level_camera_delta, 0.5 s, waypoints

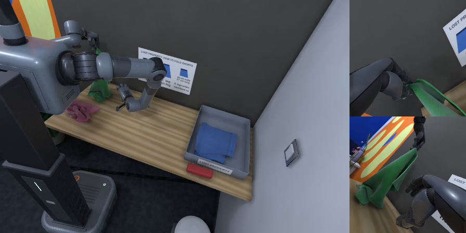R -263 825 1039, -33 70 63, -34 -71 61, 64, tips 17 6 124, 27 87 125, 6 87 124, -16 87 121. L -433 583 1184, 6 96 26, -29 26 -92, 0, tips 16 -37 124, 24 -52 125, 6 -52 125, -13 -48 121. Base. Camera 954, 9 69 72, 99 -14 0

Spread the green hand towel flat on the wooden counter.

R500500500500500500501t500500500i500500500m500500500r500500500 L500500500t508458477i498526487m500513493r500500500 B500500500
